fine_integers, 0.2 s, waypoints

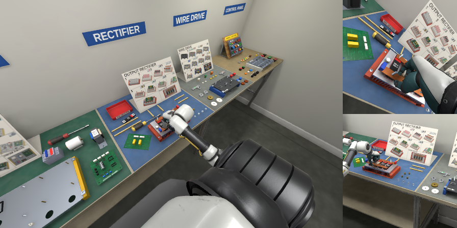R 423 -331 76, 3 -1 -100, 100 1 3, 6, tips 15 31 124, 16 62 125, 7 44 70, -10 40 62, -21 39 56. Base. Head -39 48. Camera 52 -55 698, 52 -42 -75, -63 -77 0
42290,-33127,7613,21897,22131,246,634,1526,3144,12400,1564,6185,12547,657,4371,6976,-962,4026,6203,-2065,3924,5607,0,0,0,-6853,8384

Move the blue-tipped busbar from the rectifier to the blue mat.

42281,-33112,8229,21848,22085,169,0,1826,6146,11114,2123,3091,11067,656,4370,6681,-962,4023,5904,-2043,3967,5473,-8,-4,0,-6849,8384
